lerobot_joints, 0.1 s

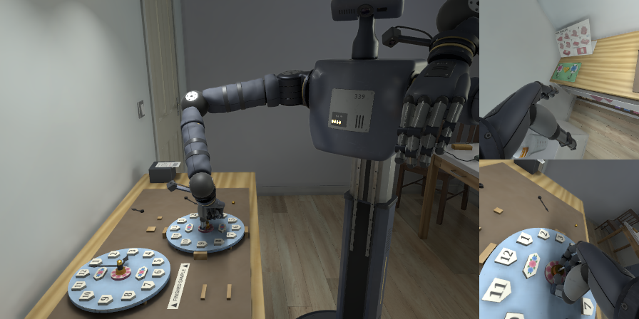R joints 80 52 -122 99 86 -87 -156, 359 -364 48, 4 -7 -100, -88 -47 0, 9, tips 17 30 107, 18 63 108, 7 44 68, -10 40 61, -21 39 55. L joints 89 64 -55 122 76 -98 52, 476 269 456, 0 0 -100, -100 0 0, 96, tips 15 12 123, 21 -106 124, 4 -106 125, -13 -107 122, -28 -104 102. Torso joints 806. Base. Camera 1042 403 607, -71 -64 -30, -66 75 -2
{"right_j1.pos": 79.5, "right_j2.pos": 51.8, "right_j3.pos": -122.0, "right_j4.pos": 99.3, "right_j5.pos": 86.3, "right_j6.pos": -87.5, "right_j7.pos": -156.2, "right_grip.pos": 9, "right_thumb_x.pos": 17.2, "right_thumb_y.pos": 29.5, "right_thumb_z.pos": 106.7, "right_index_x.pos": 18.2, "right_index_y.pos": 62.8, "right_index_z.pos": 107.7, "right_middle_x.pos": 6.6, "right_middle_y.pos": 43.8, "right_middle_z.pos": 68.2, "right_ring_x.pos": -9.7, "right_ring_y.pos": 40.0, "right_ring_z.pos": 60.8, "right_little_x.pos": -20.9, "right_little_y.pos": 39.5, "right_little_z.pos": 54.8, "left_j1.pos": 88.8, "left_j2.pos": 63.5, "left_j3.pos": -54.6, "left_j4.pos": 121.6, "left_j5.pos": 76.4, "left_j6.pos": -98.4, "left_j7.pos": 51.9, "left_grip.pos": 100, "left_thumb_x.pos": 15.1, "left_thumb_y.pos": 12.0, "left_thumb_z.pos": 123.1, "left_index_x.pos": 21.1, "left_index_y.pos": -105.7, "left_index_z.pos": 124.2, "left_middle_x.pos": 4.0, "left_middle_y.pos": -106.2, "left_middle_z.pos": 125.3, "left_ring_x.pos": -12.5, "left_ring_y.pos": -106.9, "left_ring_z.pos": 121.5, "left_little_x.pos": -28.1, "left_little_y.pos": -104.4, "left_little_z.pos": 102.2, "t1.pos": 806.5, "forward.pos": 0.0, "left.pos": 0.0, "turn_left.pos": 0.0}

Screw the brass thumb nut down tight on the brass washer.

{"right_j1.pos": 76.9, "right_j2.pos": 54.4, "right_j3.pos": -117.0, "right_j4.pos": 91.1, "right_j5.pos": 100.5, "right_j6.pos": -84.8, "right_j7.pos": -144.6, "right_grip.pos": 0, "right_thumb_x.pos": 18.0, "right_thumb_y.pos": 35.9, "right_thumb_z.pos": 104.3, "right_index_x.pos": 19.1, "right_index_y.pos": 56.7, "right_index_z.pos": 105.4, "right_middle_x.pos": 6.6, "right_middle_y.pos": 43.8, "right_middle_z.pos": 65.2, "right_ring_x.pos": -9.7, "right_ring_y.pos": 40.6, "right_ring_z.pos": 58.2, "right_little_x.pos": -20.8, "right_little_y.pos": 39.4, "right_little_z.pos": 53.6, "left_j1.pos": 88.7, "left_j2.pos": 63.6, "left_j3.pos": -54.6, "left_j4.pos": 121.7, "left_j5.pos": 76.4, "left_j6.pos": -98.5, "left_j7.pos": 52.0, "left_grip.pos": 100, "left_thumb_x.pos": 15.1, "left_thumb_y.pos": 12.0, "left_thumb_z.pos": 123.1, "left_index_x.pos": 21.1, "left_index_y.pos": -105.7, "left_index_z.pos": 124.2, "left_middle_x.pos": 4.0, "left_middle_y.pos": -106.2, "left_middle_z.pos": 125.3, "left_ring_x.pos": -12.5, "left_ring_y.pos": -106.9, "left_ring_z.pos": 121.5, "left_little_x.pos": -28.1, "left_little_y.pos": -104.4, "left_little_z.pos": 102.2, "t1.pos": 806.9, "forward.pos": 0.0, "left.pos": 0.0, "turn_left.pos": 0.0}
